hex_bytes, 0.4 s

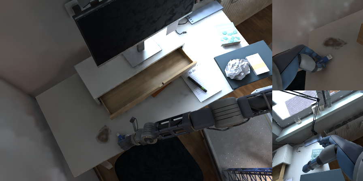R 652 718 716, -90 43 -9, 4 30 95, 81, tips 13 -10 103, 18 89 104, 3 90 105, -11 90 102. L -131 1026 143, -33 88 34, 71 0 70, 9, tips 13 -24 105, 13 -54 106, 5 -36 62, -9 -34 55. Camera 1038, -5 93 38, 100 6 0

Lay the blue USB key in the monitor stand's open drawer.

8008008008008008000008008008008008008008008008008008008007F97FF803800800800FFF8077A87E981184E7E88017FF7BA8008007D0
